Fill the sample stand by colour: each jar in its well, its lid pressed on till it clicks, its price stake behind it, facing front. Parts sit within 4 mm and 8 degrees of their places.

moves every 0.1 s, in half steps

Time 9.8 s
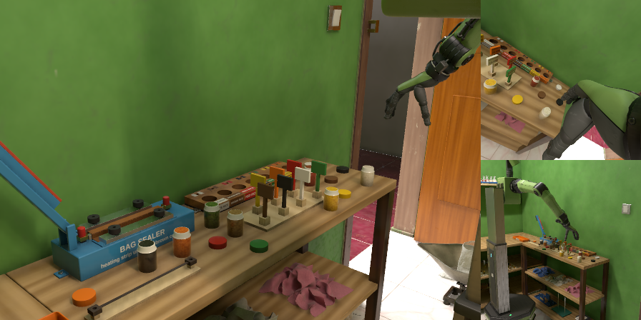C518 R616574579500600500428500570096t515488623i521606624m504606625r487607622e655470522

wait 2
Ri501500500r500489501
Ri502500500m501500500r500458494
Ri502500500m502500500r502437467
Rm502500500r503450448
Rr502479458
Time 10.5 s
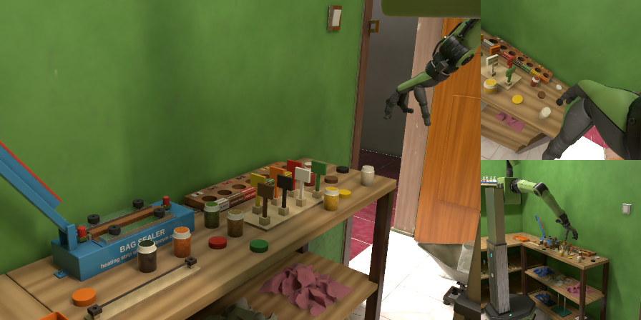C518 R616574579500600500428500570096t515488623i523605624m505606625r488549602e655470522

Rr501497480
Rr500499493
Rt500501500i500498501m500499500r500500495
R498502500502504500500t500509501i500488501m500491500
R498506500506510503500t500511501i500486501m500488500
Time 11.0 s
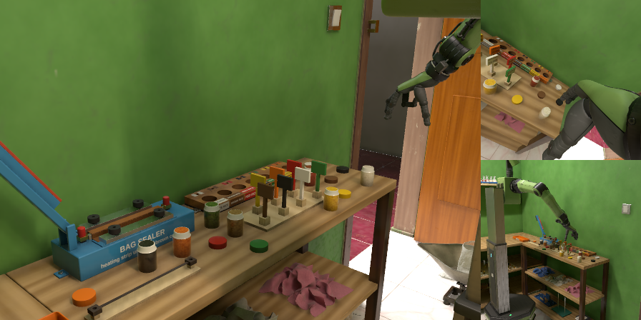C518 R616574579500600500429500570096t515489623i523604625m506605625r490540567e655470522

R496510499509518506500t500514501i501489500m500488500
R496516499511526506500t500512500i501490500m500488500
R494518499513532508500t500513500i500489500m500488500
R492520501515534509500t500506500i500490500m500488500
R489522504515534509500t500505500i500496500m500495500
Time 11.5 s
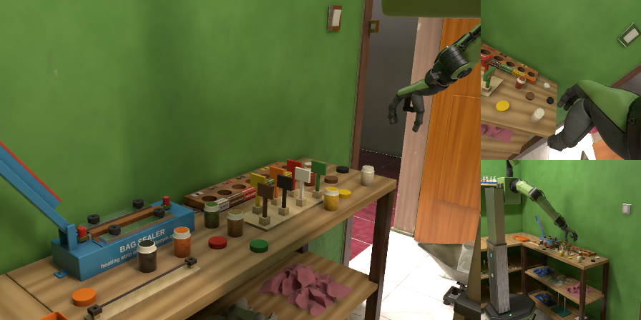C518 R615578579495599511448488585057t515510624i524581626m506583625r490540566e662482513

R488524508513536506500t500504500i500498500m500496500
R484526509511536504500t500499500m500499500
R482530513508536503500t500505499i500496499m500496499r500500499
R479530517506536503500t500501500i500499500m500499500
R478530523502538502500t500507500i500497500m500497500
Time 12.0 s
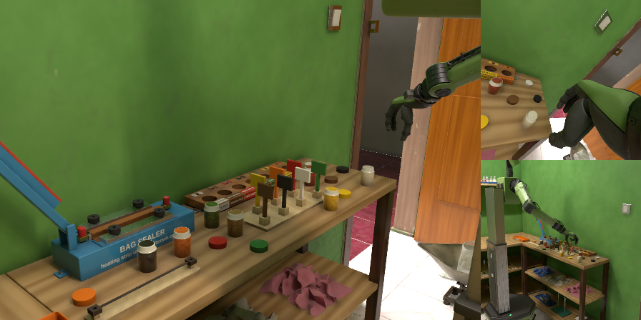C518 R611585582497598522479478595049t515514624i524578625m506578625r490540566e659505501

R475530526500538502500t500500501i500502500m500501500r500500501
R475530528496536501500t500499500
R474526530494536501500t500498500
R474524532489536502500
R474524532487536502500
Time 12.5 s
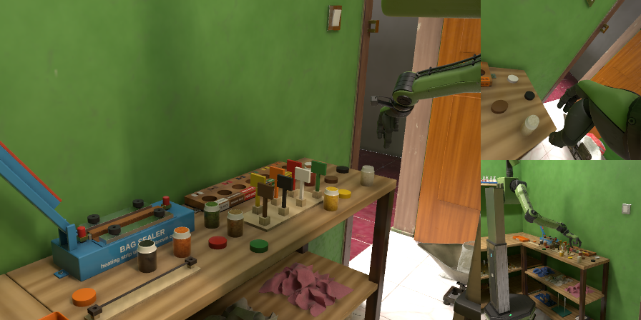C518 R604593590502599517513483598050t515514624i524579625m506579625r490540567e640524500

R476522532486534502500
R478518531485534504500
R482518531485532504500
R485514526487528504500
R489508518489520504500
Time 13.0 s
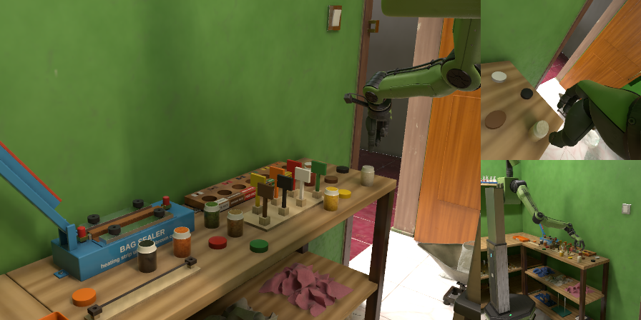C518 R599599596502600504539496592050t515514624i524579625m506579625r490540567e619528509

R492504509495512503500
hold
hold
hold
hold
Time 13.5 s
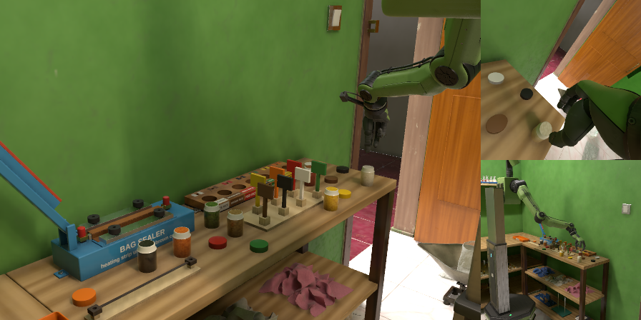C518 R597600598500600500546500589050t515514624i524579625m506579625r490540567e615528511

R500502500
R500512500e498512502
R500528500e498528502
R500540500e498540502
R498542500e498542502
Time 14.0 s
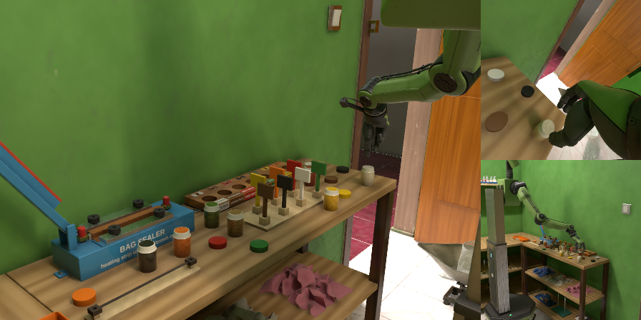C518 R598605598500600500546500589050t515514624i524579625m506579625r490540567e615533511

R498534500e500538500
R498518500e500522500
hold
hold
hold
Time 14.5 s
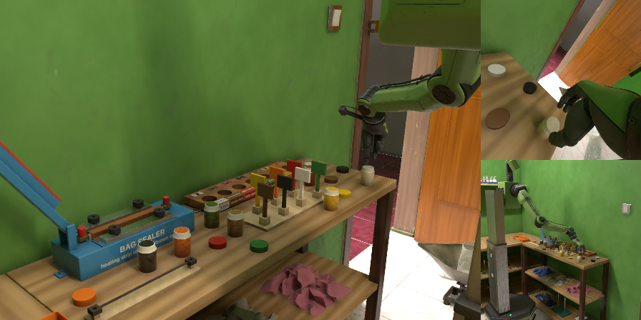C518 R597609598500600500546500589050t515514624i524579625m506579625r490540567e615538511

hold
R500512500498496500500
R500524498498490498500
R500532498500486500500
R500536498500486500500
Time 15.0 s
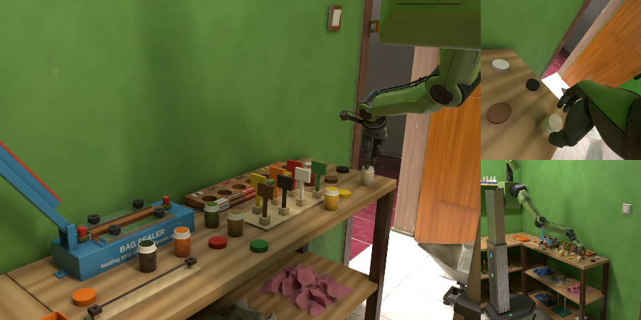C518 R597613598500600500542500591050t515514624i524579625m506579625r490540567e614538511

R500532498500488500500
R500526500500490500500t500505500i500496500m500496500
R500518500500492500500i500495500
R500514500500494500500t500505500i500495500m500496500
Rt500504500i500495500m500496500
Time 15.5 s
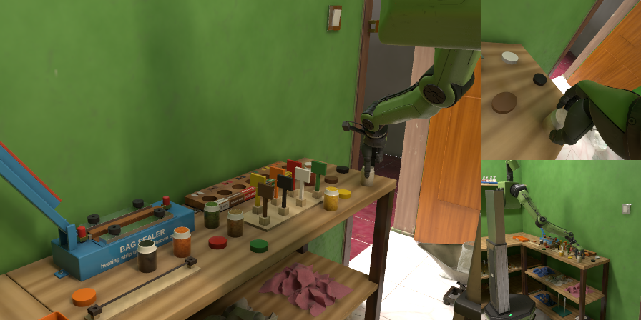C518 R597620598500600500533500595041t515519624i524575625m506575625r490540567e611538512

R500502500t500504500i500495500m500496500
Rt500504500i500496500m500496500
Rt500499500i500501500m500496500
Rt500499500i500501500m500499500
Rt500508498i499496499m500498499r500500499
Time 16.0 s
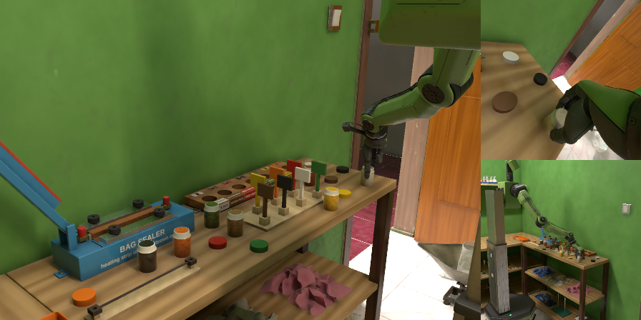C518 R597620598500600500532500595037t515520625i524573625m506571625r490540567e610538512

R500498498t501515497i499493499m500497499r500500497
R495484493500504500500t500510498i500496499m500498499
R490468486502506500500t501509498i500495499m500496499r500500497
R480454472502506500500t501510498i499494499m500495499r500500497
R473446457502504500500t501512498i499493499m500494498r500500497
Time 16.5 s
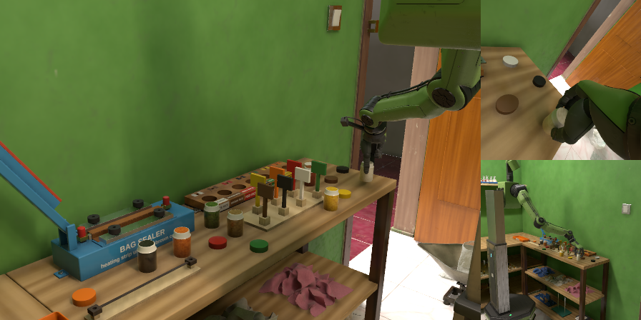C518 R596616596500600500535500594034t515523624i524572625m506571625r490540563e616540508

R465440445502504502500t501514497i499492499m500493498r500500497
R460436436502504502500t501516497r500501497
R459432434501502504500t502517496i499491498m500493498r500501497
R457432432501502504500
R459434432501502504500r500501498
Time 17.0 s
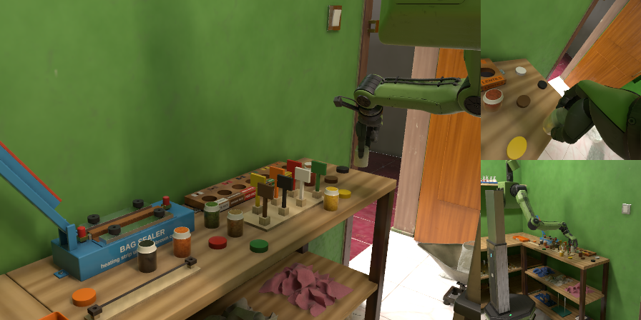C518 R587599581498600503538498593033t515523624i524571625m506571625r490541558e628541499

R461436434499502506500
R468450448499502504500
R476466463499502504500r500501499
R485482481
hold
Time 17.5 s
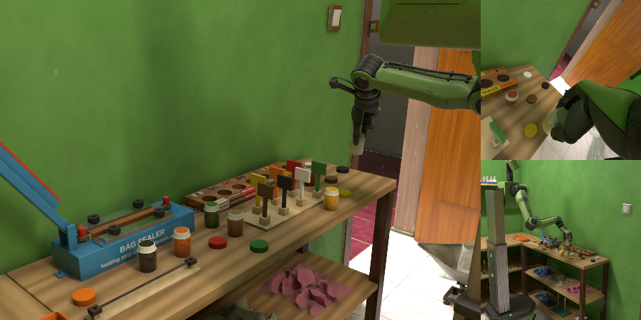C518 R579586567494600503540499592033t515523624i524571625m506571625r490542556e631542496

hold
hold
hold
hold
B500500502
B500500506
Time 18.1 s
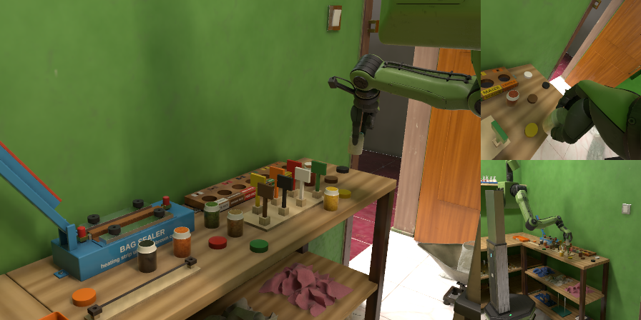C518 R579586567494600503539500592033t515523624i524571625m506571625r490543556e630542496

B500500513
B500500521
B500500529
R498500500 B500500536
B500500542
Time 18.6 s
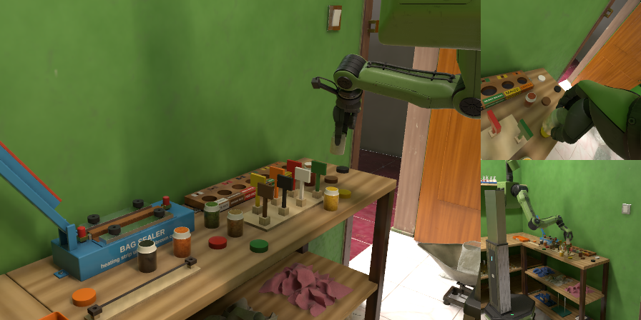C518 R564586566494600502530500595033t515523624i524571625m506571625r490543556e624542500

R498500500 B500500548
R498498500500498500500 B500500553
B500500559
R498498498 B500500564
R498500498 B500500569
